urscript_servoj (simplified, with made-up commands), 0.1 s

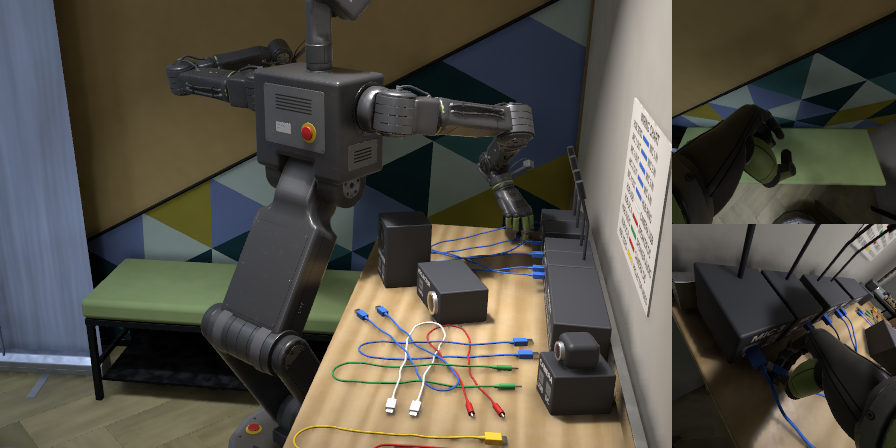R joints 81 30 -118 73 -103 93 -11, 487 -318 15, 8 -9 -99, -48 -88 4, 9, tips 15 34 124, 24 58 125, 6 57 125, -9 40 58, -21 40 53. L joints 97 96 -85 125 -107 71 -82, 419 393 292, 29 -47 -83, -60 -77 22, 9, tips 18 -30 107, 18 -64 108, 7 -44 74, -10 -40 66, -21 -39 60. Torso joints 459. Base. Camera -1336 -1273 794, 70 63 -35, 67 -74 0
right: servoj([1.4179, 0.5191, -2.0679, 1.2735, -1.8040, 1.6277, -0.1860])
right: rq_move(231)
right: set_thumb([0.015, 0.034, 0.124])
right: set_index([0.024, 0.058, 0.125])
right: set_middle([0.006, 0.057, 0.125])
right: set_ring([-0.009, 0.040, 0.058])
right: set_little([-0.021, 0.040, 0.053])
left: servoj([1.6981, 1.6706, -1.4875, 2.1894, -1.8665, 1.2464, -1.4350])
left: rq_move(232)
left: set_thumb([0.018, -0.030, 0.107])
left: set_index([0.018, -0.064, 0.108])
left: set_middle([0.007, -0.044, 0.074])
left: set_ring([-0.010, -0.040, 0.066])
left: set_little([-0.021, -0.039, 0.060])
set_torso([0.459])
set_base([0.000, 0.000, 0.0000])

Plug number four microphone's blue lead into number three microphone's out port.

right: servoj([1.4166, 0.5203, -2.0690, 1.2737, -1.8044, 1.6266, -0.1856])
right: rq_move(255)
right: set_thumb([0.022, 0.083, 0.091])
right: set_index([0.018, 0.031, 0.111])
right: set_middle([0.004, 0.031, 0.109])
right: set_ring([-0.010, 0.042, 0.057])
right: set_little([-0.021, 0.041, 0.051])
left: rq_move(231)
left: set_thumb([0.017, -0.030, 0.107])
left: set_index([0.017, -0.064, 0.108])
left: set_middle([0.007, -0.044, 0.073])
